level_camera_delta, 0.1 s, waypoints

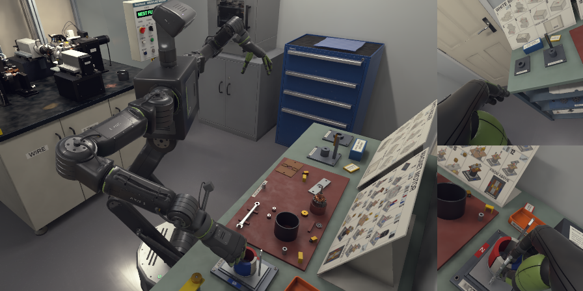R 37 709 559, 15 97 21, 91 -5 -41, 0, tips 16 38 124, 17 56 126, 7 44 64, -10 43 57, -22 41 52. L 165 468 1375, 0 100 0, -99 0 15, 96, tips 15 12 123, 21 -106 124, 4 -106 125, -13 -107 122, -28 -104 102. Base. Camera 775, -1 53 85, 100 1 0

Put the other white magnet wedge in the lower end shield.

R500500500t500498500i500502500m500500500r500500500l500500500 L500500500t500500500 B500500500
